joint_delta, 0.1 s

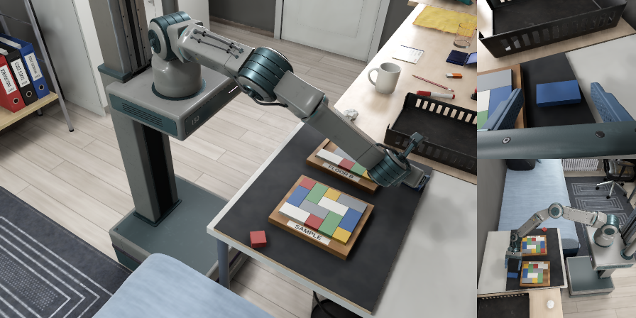R joints 20 79 36 61 -152 -46 -109, 752 141 86, 18 80 -58, 97 -23 0, 87. Torso joints 558. Base. Camera 797 -791 852, -41 62 -67, 84 55 0

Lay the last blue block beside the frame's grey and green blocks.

R482514481461511466486500 B500500500
